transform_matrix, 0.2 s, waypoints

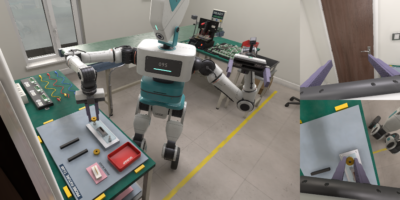R 432 -294 76, 0 0 -100, -51 86 0, 27. L 371 363 405, 98 -20 -7, -19 -98 2, 128. Base. Camera 1069 112 716, -80 -15 -58, -23 97 7
right matrix: -0.862 -0.506 -0.002 0.432 -0.506 0.862 0.004 -0.294 0.000 0.004 -1.000 0.076; gripper: 0.027
left matrix: 0.072 -0.195 0.978 0.371 0.003 -0.981 -0.195 0.363 0.997 0.017 -0.070 0.405; gripper: 0.128
base: 0.000 0.000 0.000

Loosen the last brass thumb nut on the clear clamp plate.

right matrix: -0.865 -0.502 -0.002 0.432 -0.502 0.865 0.003 -0.293 0.000 0.004 -1.000 0.076; gripper: 0.037
left matrix: 0.072 -0.194 0.978 0.370 0.003 -0.981 -0.195 0.364 0.997 0.017 -0.070 0.405
